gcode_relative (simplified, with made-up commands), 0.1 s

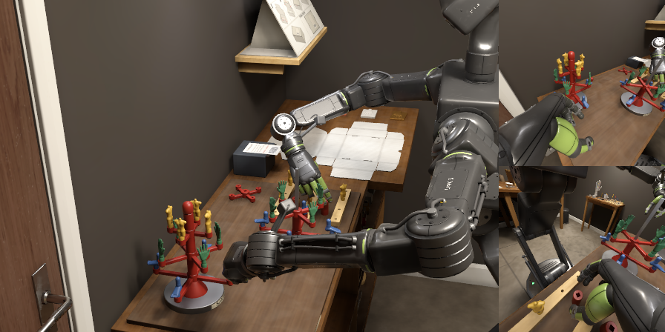R 388 -191 72, -40 -17 -90, -40 92 0, 44, tips 15 17 125, 24 76 125, 6 76 125, -10 40 66, -21 39 60. L 414 352 165, -19 -58 -79, -95 31 0, 23, tips 15 -20 125, 15 -73 125, 7 -43 74, -10 -41 66, -22 -39 60. Base. Camera 82 1457 926, 27 -87 -42, -96 -29 -3

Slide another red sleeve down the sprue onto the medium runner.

T1 G91 G1 X-0.7 Y0.1 Z-7.9 A0.0 B0.1 C-0.4 S35.4
T1 M100 (thumb) 0.1 6.9 0.0
T1 M100 (index) 0.0 -6.2 0.0
T1 M100 (middle) 0.0 -5.4 0.0
T2 G91 G1 X0.0 Y0.0 Z0.0 A0.0 B0.0 C0.0 S22.9
